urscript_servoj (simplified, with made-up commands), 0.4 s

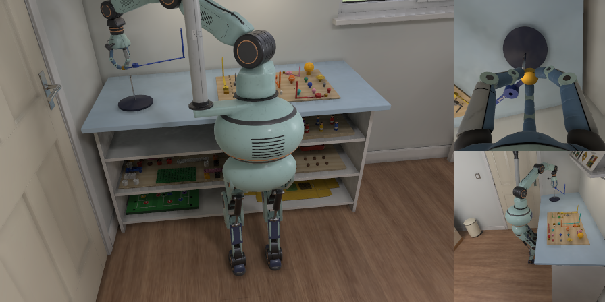R joints -52 54 51 -5 71 18, 403 529 978, 0 0 -100, 81 58 0, 22, tips 0 -18 145, 16 10 146, -17 10 146. Torso joints 291. Base. Camera -1275 254 1536, 84 -9 -54, -14 -99 -5
servoj([-0.9104, 0.9388, 0.8836, -0.0957, 1.2448, 0.3162])
rq_move(215)
set_thumb([0.000, -0.018, 0.145])
set_index([0.016, 0.010, 0.146])
set_middle([-0.017, 0.010, 0.146])
set_torso([0.291])
set_base([0.000, 0.000, 0.0000])

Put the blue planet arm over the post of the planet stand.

servoj([-0.9470, 1.0369, 0.7710, -0.0988, 1.2618, 0.3516])
rq_move(222)
set_thumb([0.000, 0.010, 0.129])
set_index([-0.019, -0.009, 0.118])
set_middle([0.019, -0.010, 0.117])
